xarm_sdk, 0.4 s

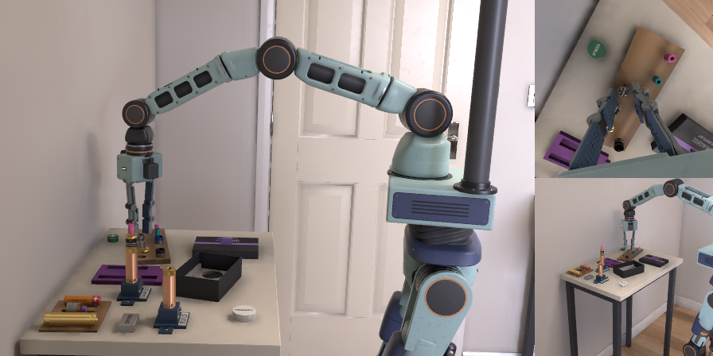R 690 93 49, 0 0 -100, -46 -89 0, 29. Base. Camera 104 1507 498, 18 -96 -21, -98 -20 3
arm.set_servo_cartesian([689.9, 92.6, 49.1, 179.8, -0.2, -27.2])
arm.set_gripper_position(176)
base.move(0.0, 0.0, 0.0)

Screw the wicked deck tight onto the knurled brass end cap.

arm.set_servo_cartesian([690.1, 92.7, 37.3, 179.8, -0.2, -27.3])
arm.set_gripper_position(0)
base.move(-0.3, 0.2, 0.0)
